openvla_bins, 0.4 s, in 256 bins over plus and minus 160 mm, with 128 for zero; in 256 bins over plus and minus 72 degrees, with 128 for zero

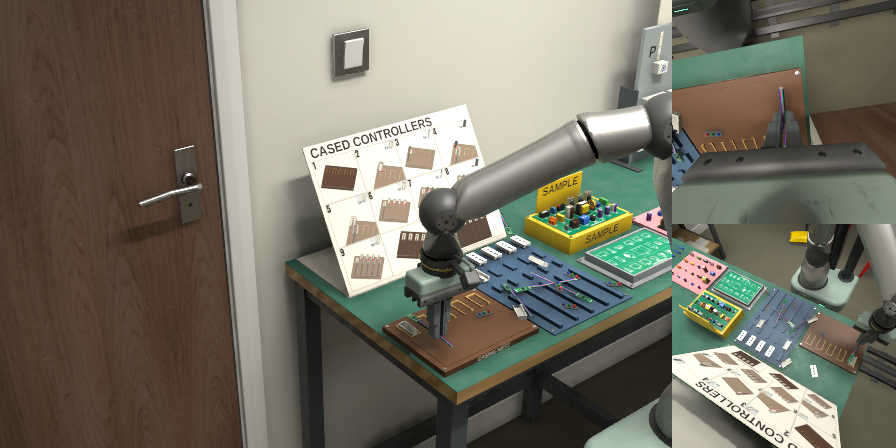R 173 179 1434, 2 89 46, -86 25 -44, 5. Camera 857, -2 -89 -45

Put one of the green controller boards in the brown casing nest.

126 135 128 128 124 125 0
